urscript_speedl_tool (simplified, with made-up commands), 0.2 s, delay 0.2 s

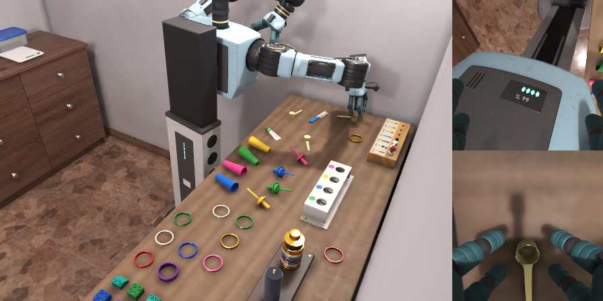R 589 828 1436, 17 98 -13, -56 -2 -83, 40, tips 19 -28 131, 19 28 131, -19 28 131, -19 -28 131. L 129 526 1439, -58 80 -13, 64 36 -67, 112, tips 19 66 131, 19 -66 131, -19 -66 131, -19 66 131. Base. Camera 1665, 0 59 81, 100 0 0

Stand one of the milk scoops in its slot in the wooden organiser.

right: speedl(in_tool([0.011, -0.002, 0.002, 0.01, -0.22, -0.04]), a=5)
right: rq_move(165)
right: set_thumb([0.000, 0.000, 0.000])
right: set_index([0.000, 0.000, 0.000])
right: set_middle([0.000, 0.000, 0.000])
right: set_ring([0.000, 0.000, 0.000])
left: speedl(in_tool([0.000, 0.000, 0.000, 0.00, 0.00, 0.00]), a=5)
left: rq_move(0)
left: set_thumb([0.000, 0.000, 0.000])
left: set_index([0.000, 0.000, 0.000])
left: set_middle([0.000, 0.000, 0.000])
left: set_ring([0.000, 0.000, 0.000])
set_base([0.000, 0.000, 0.00])
